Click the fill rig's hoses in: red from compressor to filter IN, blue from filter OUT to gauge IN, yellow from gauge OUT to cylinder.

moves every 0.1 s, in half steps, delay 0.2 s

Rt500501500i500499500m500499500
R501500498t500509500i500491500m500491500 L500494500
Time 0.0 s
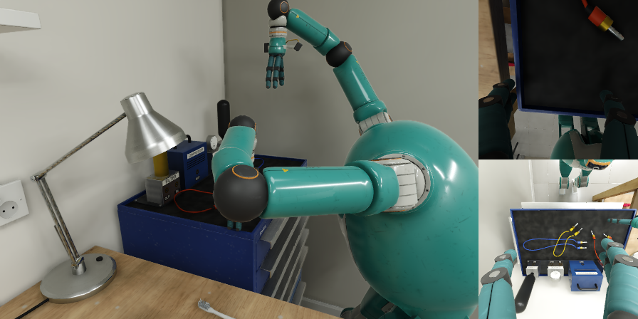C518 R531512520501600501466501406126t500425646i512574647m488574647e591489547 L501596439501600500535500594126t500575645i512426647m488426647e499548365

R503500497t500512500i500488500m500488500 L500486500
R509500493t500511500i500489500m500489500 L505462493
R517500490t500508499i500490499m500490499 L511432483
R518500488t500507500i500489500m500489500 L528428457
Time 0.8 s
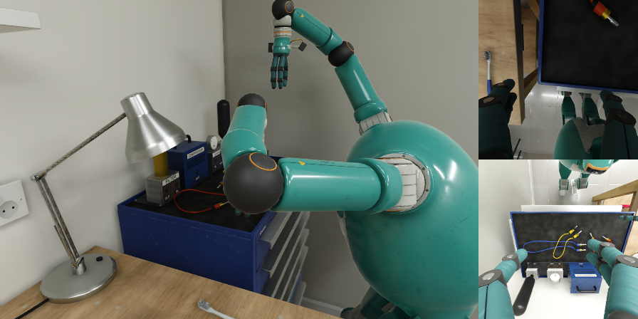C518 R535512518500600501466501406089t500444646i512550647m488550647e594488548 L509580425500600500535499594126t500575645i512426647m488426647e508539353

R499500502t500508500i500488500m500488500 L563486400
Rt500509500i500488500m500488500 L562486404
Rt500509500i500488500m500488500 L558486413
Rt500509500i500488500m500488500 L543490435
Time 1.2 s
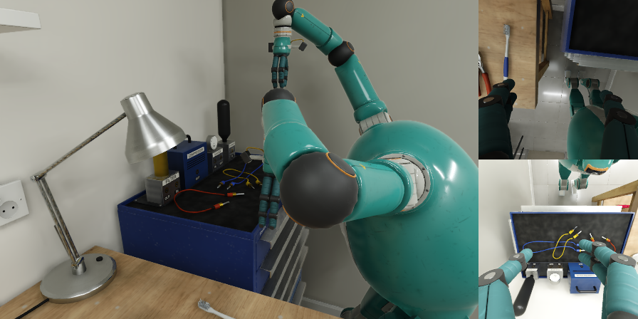C518 R535512518501600500466501406066t500453646i512536647m488536647e594488548 L522576404500600501535499594126t500575645i512426647m488426647e531532331

R500500500t500510500i500488500m500488500 L524494460e588474474
Rt500512500i500494500m500494500 L509498482e546482492
Rt500512500i500494500m500494500 Le515490500
Rt500513500 L500500500
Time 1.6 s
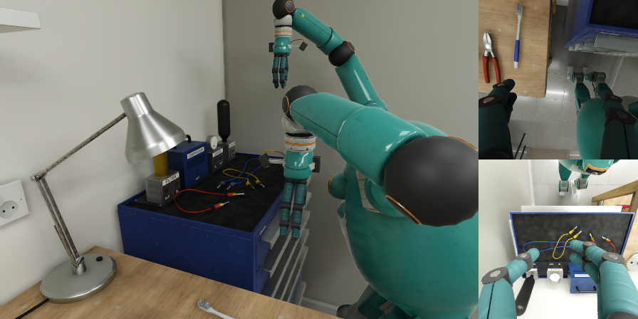C518 R535512518500600500466501406041t500465646i512523647m488523647e594488548 L529574394500600500535500594126t500575645i512426647m488426647e552526324

Rt500503499i500496499m500496499
Rt500502500i500499500m500499500
Rt500504499i500498499m500498499 B500502503
Rt500513496i500492497m500492497 B502508510
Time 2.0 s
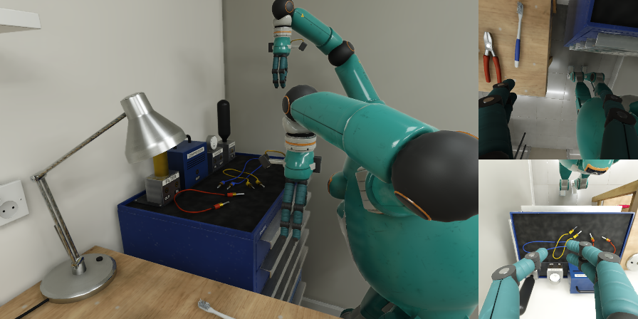C518 R535512518501600501466501406029t500474645i512520646m488520646e594488548 L529574394501600500535500594126t500575645i512426647m488426647e552526324

Rt500504500i500501500m500501500 B503516519
Rt500504499i500497499m500497499 B504523528
Rt500497502i500504502m500504502 B505529534
Rt500498501 B505532538
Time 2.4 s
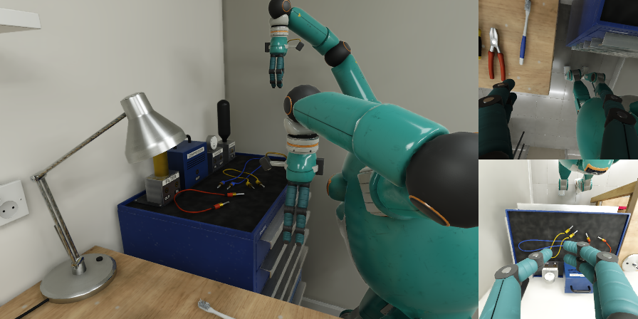C518 R528512509500600500471500404019t500481644i512517646m488517646e586488542 L529574385501600500530500595126t500575645i512426647m488426647e555526316

Ri500503501m500503501 B505532540
B505531539
B505528534
B504522527
